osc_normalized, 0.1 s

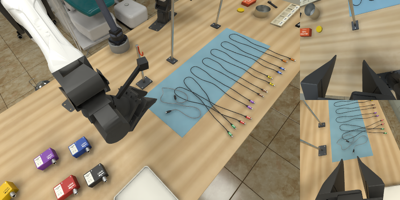R 383 -235 143, 18 60 -78, 98 -16 10, 40. L 186 430 112, 49 5 -87, -43 -86 -29, 75. Camera 596 -446 568, -40 39 -83, 80 60 -10

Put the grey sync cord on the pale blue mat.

[-0.023, 0.005, 0.003, 0.007, 0.021, 0.010, -0.07, 0.000, 0.000, 0.000, 0.000, 0.000, 0.000, -1.00]
